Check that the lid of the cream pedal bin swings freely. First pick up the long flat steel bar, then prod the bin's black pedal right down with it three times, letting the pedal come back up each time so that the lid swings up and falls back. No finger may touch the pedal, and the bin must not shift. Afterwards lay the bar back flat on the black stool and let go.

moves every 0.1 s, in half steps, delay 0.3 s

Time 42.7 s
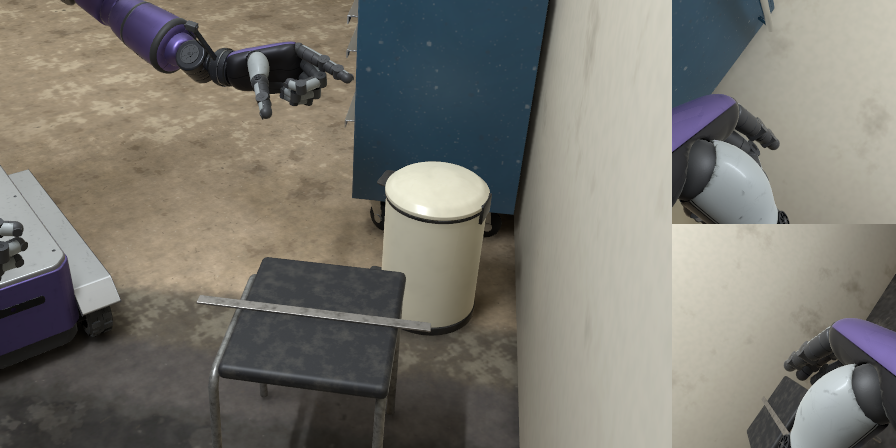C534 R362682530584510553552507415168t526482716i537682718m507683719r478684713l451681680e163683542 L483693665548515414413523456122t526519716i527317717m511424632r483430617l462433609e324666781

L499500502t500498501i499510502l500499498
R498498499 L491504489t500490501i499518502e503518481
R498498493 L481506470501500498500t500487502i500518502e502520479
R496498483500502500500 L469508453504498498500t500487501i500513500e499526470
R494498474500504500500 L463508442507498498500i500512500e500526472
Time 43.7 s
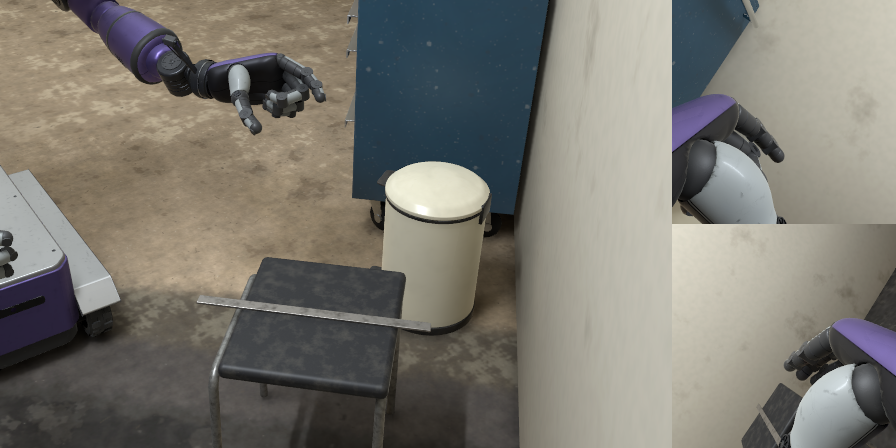C534 R360682521587510549548507413168t526482716i537682718m507683719r478684713l451681680e162683541 L472697647551521416415528455090t527502718i526349719m511423630r483430615l462431604e323671777

R488498443500516500500 L444514411517502499500t500489500i500512500e538534467
R487498442500516500500 L444514411520502498500t500489500i500512493e543534465
R486496439501518498500 L447512411521504497500t500489500i501512486e554536461
R486498439501518498500 L448514409521504497500t499489500i502512480e551538452
R487500442500518500500 L450516408523502498500t499489500i502510486e559540445
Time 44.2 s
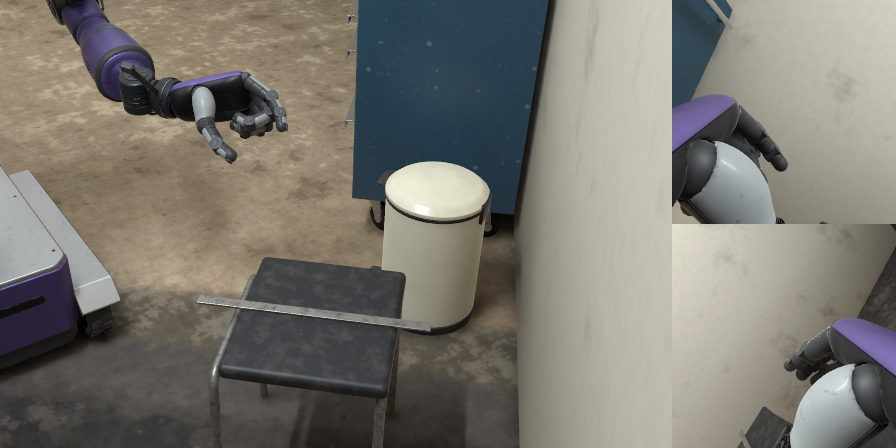C534 R357682504592511538537506408168t526481716i537682718m507683719r478684713l451681680e163686548 L457701623556533424418538457061t527484718i527369718m511424630r483430615l462431604e327679767

R489496441498518499500 L448514406525502498500t500489499i501503493e566542438
R490498444498516499500 L450518408528502498500t500489491i500503498e566544428
R490498453501514498500 L451516406531502497500t501488486e573542420
R489498457501512498500 L452516405533502499500t502489482e570540408
R493498462500508500500 L457518409534500497500t502489489e580536400
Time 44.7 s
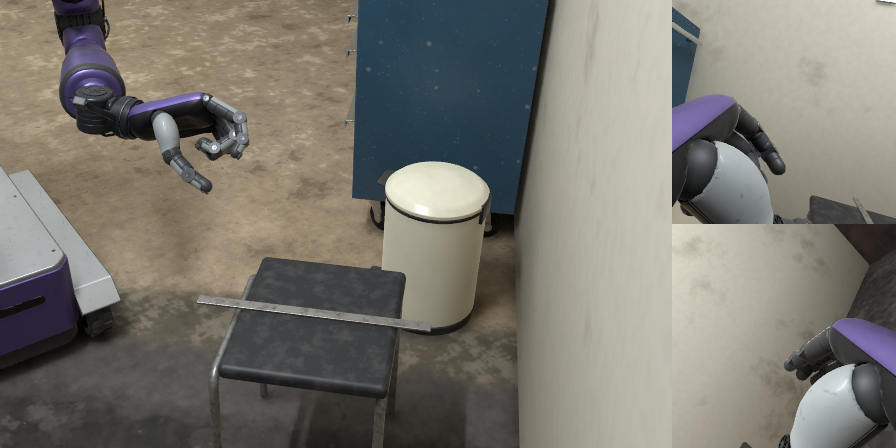C534 R354682486596510524524506403168t526481716i537682718m507683719r478684713l451681680e168691556 L443707598560548436422550464037t527466716i529382698m511424630r483430615l462431604e337690749

R494500466500506500500 L459520413534500497500t501493500i501506498m500500498r500500498l501500498e578532396
R497496476 L465520418535500498500t499503503i500502500m500500501r499500500l501500500e568524392
R495498488500504500500 L468520420536500501500t500501495m500500501e565518390
R497498495 L472520424534500500500t501499493r500500501e569510388
L476520430534500500500t501496494e566502388
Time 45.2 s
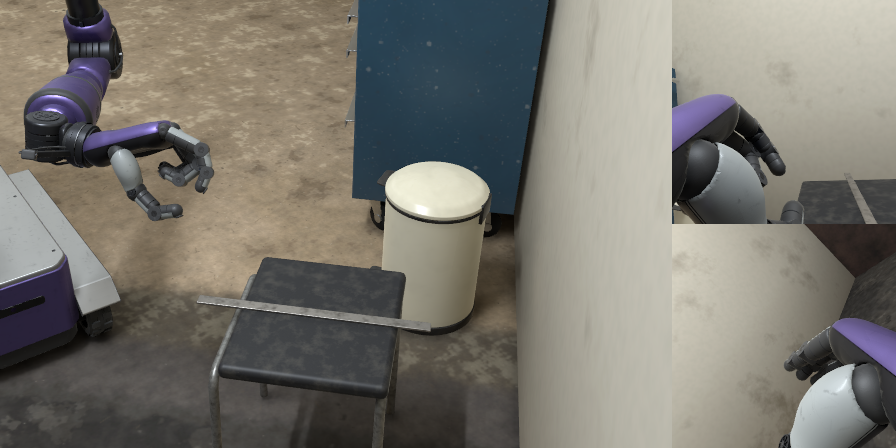C534 R352682476598510519518507402168t526481716i537682718m507683719r478684713l451681680e170691556 L431713575567561458427564477022t528453703i529386697m511424628r483430614l463431603e352699721

L480520434536500501500t500497499i501504498m500500499r500500499l500500499e539498392
L486522436536498501500t500501500i500500499m500500501r500500501l500500501e505498395
R499498502 L489524441533498502500t500501500i500502499m500499500r500499500l501500500e492496401
L494524448531498500500t500499500i499498501m500499501r500500501l501500501
L501522459526500501500
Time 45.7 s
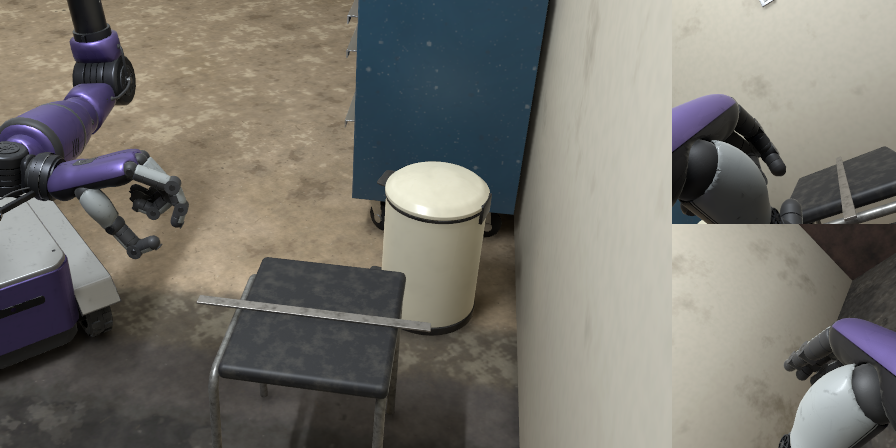C534 R352682475598511517517507402168t526481716i537682718m507683719r478684713l451681680e171692558 L424719557572568484431572496021t529452696i530386697m511424629r483430615l462431604e362701690

L506522468520500501500m500500501
L512522479512502502500
L517518489
L514512496
hold
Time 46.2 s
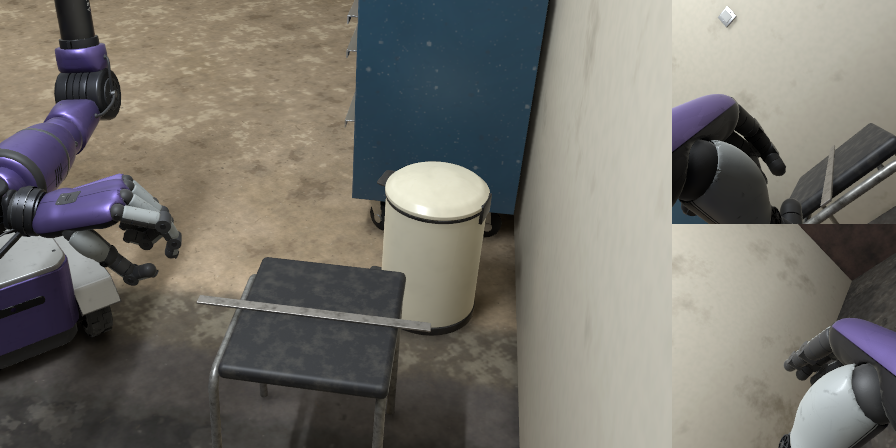C534 R352682474598511517516507402168t526481716i537682718m507683719r478684713l451681680e171692558 L425726547574568504432573511021t529451696i529384698m511424630r483430616l463432605e359698671

hold
hold
hold
L499498502500500500500
hold
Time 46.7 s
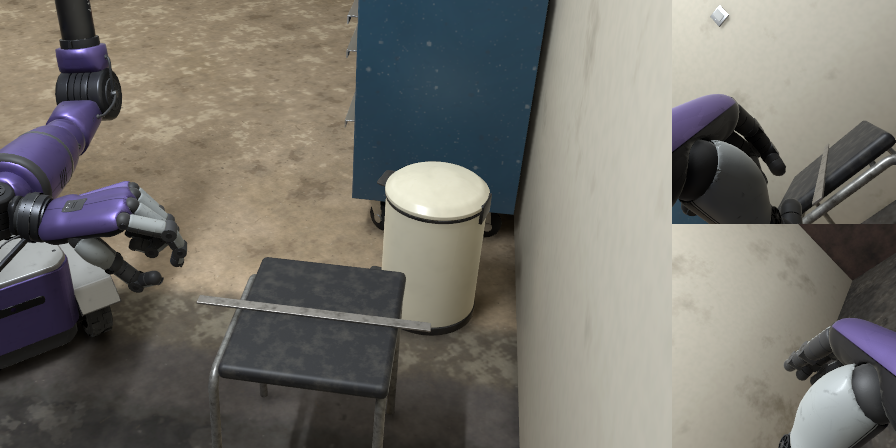C534 R352682475598510517517507402168t526481716i537682718m507683719r478684713l451681680e171692557 L427728546573569502432572511021t529451696i529384698m511424630r483430616l463432605e360699672

R499496502
hold
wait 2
L503508500500500497500t500499500i500501500
L507522498500500494500t501496499i501503499m500500498r500500498l500500498
R500498503 L511536496498500490500t500498500i500501500m499500500r500500499l500500499e511494478
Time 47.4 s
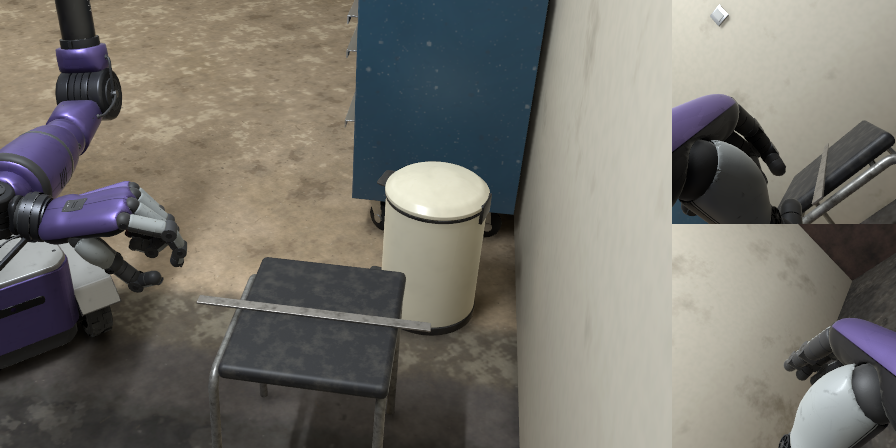C534 R352682474598510517517507402168t526481716i537682718m507683719r478684713l451681680e171692557 L427728546573569502431572511021t529451696i529384698m511424630r483430616l463432605e360699672

L515540494498500487500t500496499i500504499m500500497r500499497l500500498e514492475
L524542497497500482500t500501500i499500500m500500501r500500501l500500501e513490466
L531542495495502478500t500499500i500502500m501500500r499500500l501500500
R499498502 L541534492497502482500t500502500i500500501m500500502r500500502l501500501
L546522492499500489500
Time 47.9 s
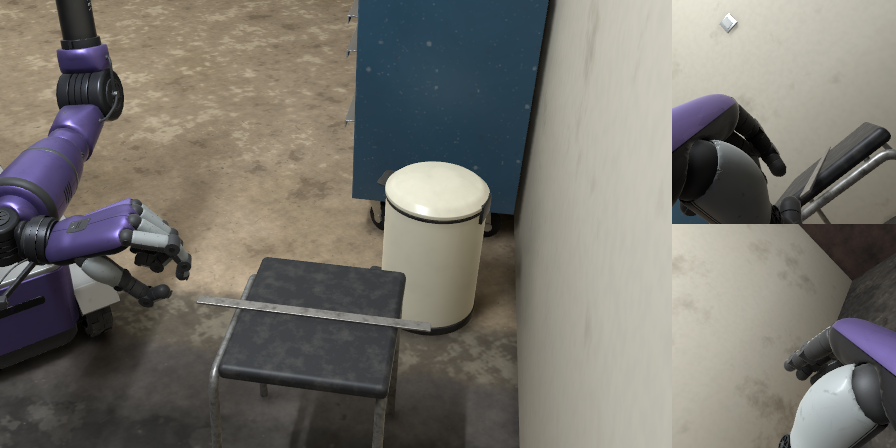C534 R352682475598510517517507402168t526481716i537682718m507683719r478684713l451681680e171692558 L430736545579561501439579510016t529448695i529387697m511424628r483429614l463431603e361698669

L547508490t500501500
L543502492
L537498497500502506500i500500499
L527498499
L518498500
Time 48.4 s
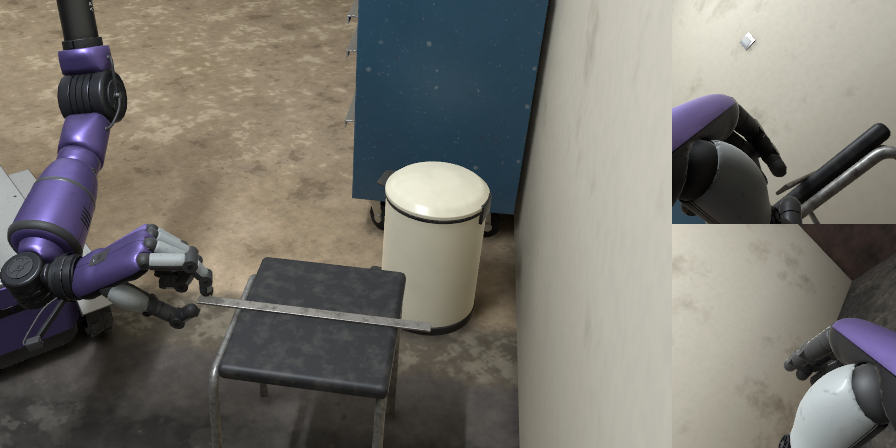C534 R352682475598510517517507402168t526481716i537682718m507683719r478684713l451681680e171692558 L444743542588548501452587508018t529449695i529386698m511424629r483430615l463432604e367694660

L511498499
L506498500
hold
hold
hold
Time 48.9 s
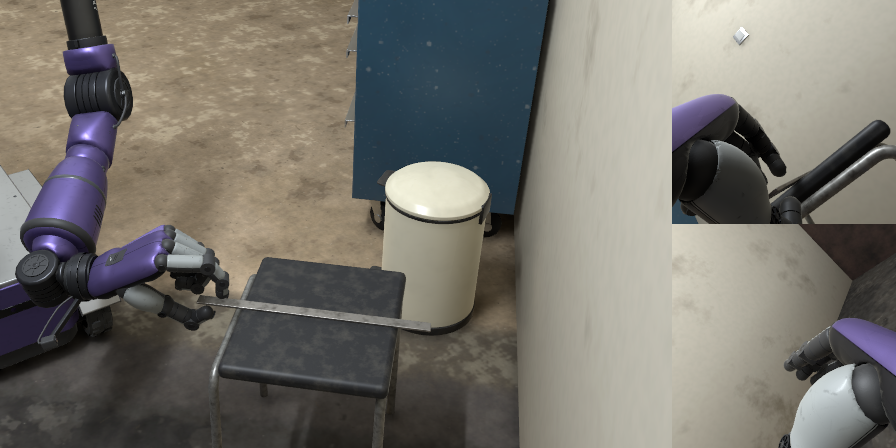C534 R352682475598510517517507402168t526481716i537682718m507683719r478684713l451681680e171692558 L449743542587550500451587508018t529449695i530386698m511424629r483430616l463432604e369694660

hold
hold
L499496502
L497494503
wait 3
Lt500496500i500504500
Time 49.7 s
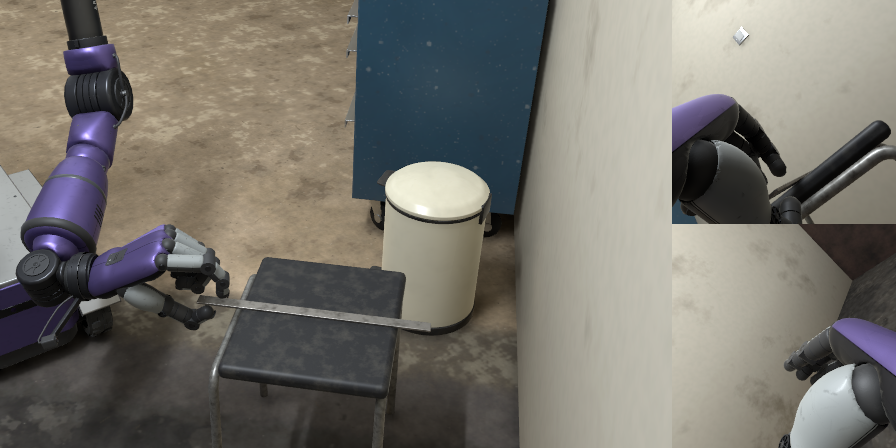C534 R352682475598510517517507402168t526481716i537682718m507683719r478684713l451681680e171692558 L449742542587550500451587508018t529449695i530386698m511424629r483430616l463432604e369694661

Lt500495500
Li500505500
Lt500497500i500505500
hold
Li501505500
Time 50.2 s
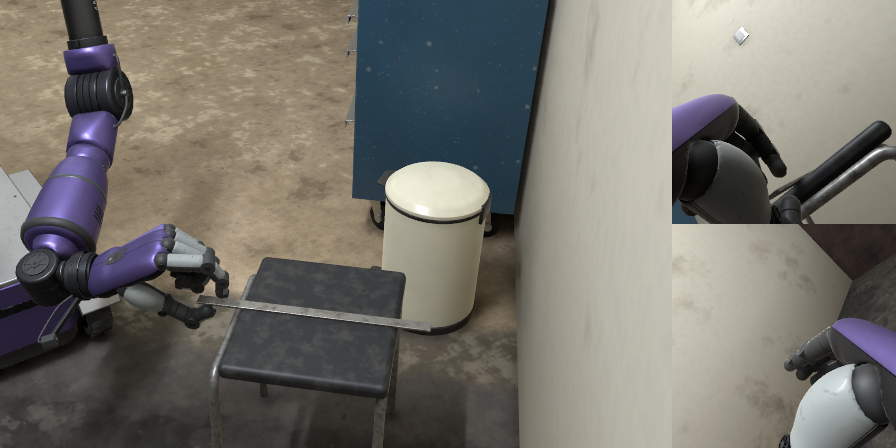C534 R352682475598510517517507402168t526481716i537682718m507683719r478684713l451681680e171692558 L449742542587550500451587508013t529445695i530389698m511424629r483430616l463432604e369694661

Lt500498500i501505500
Lt500498500i501505500
Lt500497500i500505500
Lt500497500i500505500
Lt500497500i500505500
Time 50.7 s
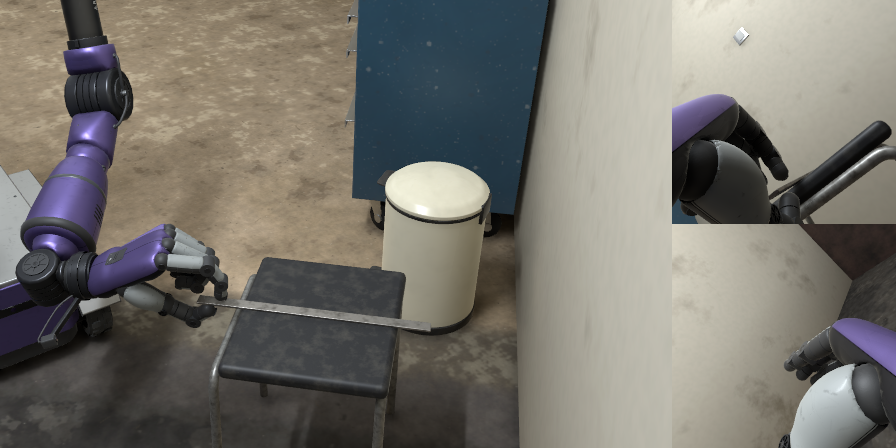C534 R352682475598510517517507402168t526481716i537682718m507683719r478684713l451681680e171692558 L449742542587550500451587508007t529442695i531395698m511424629r483430616l463432604e369694661

Lt500497500i500506499
Lt500496500i501506499m499499501
Lt500496500i501506500
Lt500498499i501503498m499499500r500500499
Lt501493497i502509495m500500496r500499496l500499496
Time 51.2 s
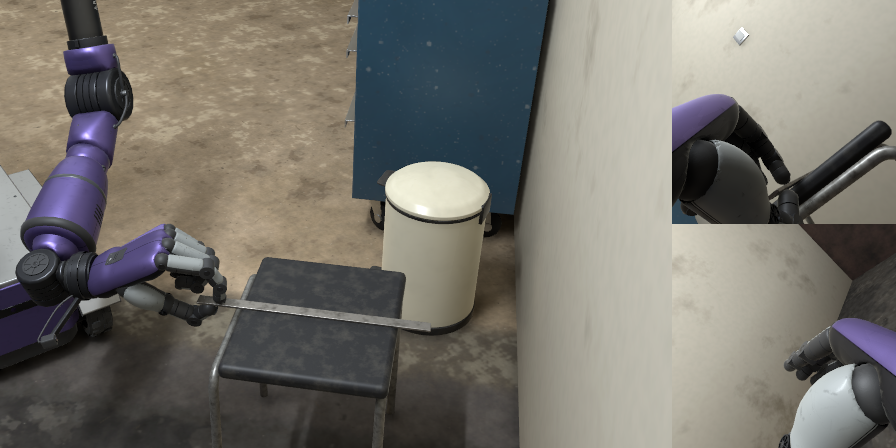C534 R352682475598510517517507402168t526481716i537682718m507683719r478684713l451681680e171692558 L449742542587550500451587508000t529439696i531401699m511425629r483430616l463432604e369694661

Lt502487494i503514491m501501494r500500495l501500495
Lt502486494i503516492m501500494r500500495l501499496
Lt501485494i502516492m500500494r499500495l501499496
Lm500500494r499499495l501499496
Lt502485494m500500495r500499495l501499496
